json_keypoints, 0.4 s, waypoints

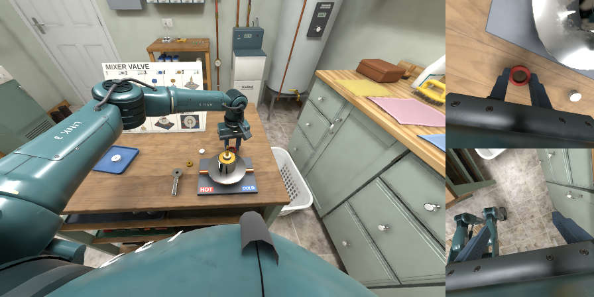R 311 -438 256, 0 0 -100, 0 -100 0, 110. L 543 49 25, -1 0 -100, -38 92 1, 34. Base. Head 10 46. Camera 109 14 469, 69 12 -72, 17 -99 0
{"right": {"points": [311.2, -438.4, 375.6, 311.3, -373.4, 255.5, 311.2, -503.4, 255.6]}, "left": {"points": [544.6, 48.7, 145.1, 533.0, 74.1, 25.3, 553.6, 24.0, 24.9]}, "base": [0.0, 0.0, 0.000], "head": [0.169, 0.798]}

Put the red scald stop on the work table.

{"right": {"points": [311.0, -438.3, 375.7, 311.0, -373.3, 255.7, 311.0, -503.3, 255.7]}, "left": {"points": [544.2, 48.9, 133.0, 539.5, 58.7, 13.1, 547.3, 39.7, 13.0]}, "base": [-0.2, 0.1, 0.000]}
